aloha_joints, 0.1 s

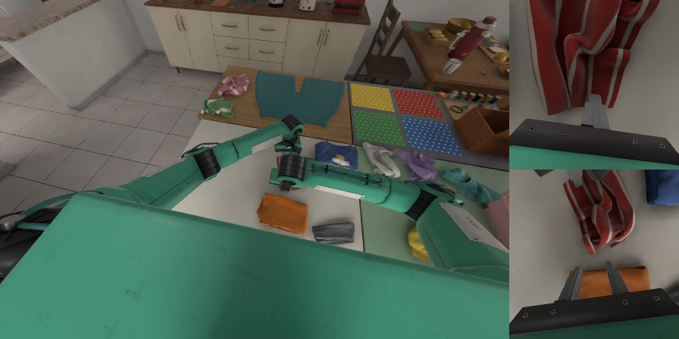R joints 54 25 -84 119 41 -96 89, 443 -36 897, 26 0 -96, -1 -100 0, 41. L joints 51 2 -62 62 -136 90 63, 639 -28 814, 0 0 -100, -23 97 0, 0. Torso joints 725. Base. Head 12 58. Camera 123 13 1501, 52 11 -85, 21 -98 0
[0.882, 0.034, -1.080, 1.077, -2.375, 1.569, 1.092, 0.00, 0.943, 0.443, -1.472, 2.082, 0.718, -1.683, 1.554, 0.37, 0.725, 0.000, 0.000, 0.000, 0.208, 1.013]

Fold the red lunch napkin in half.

[0.881, 0.040, -1.070, 1.101, -2.382, 1.586, 1.147, 0.10, 0.943, 0.443, -1.472, 2.083, 0.718, -1.684, 1.555, 0.37, 0.725, 0.000, 0.000, 0.000, 0.208, 1.013]
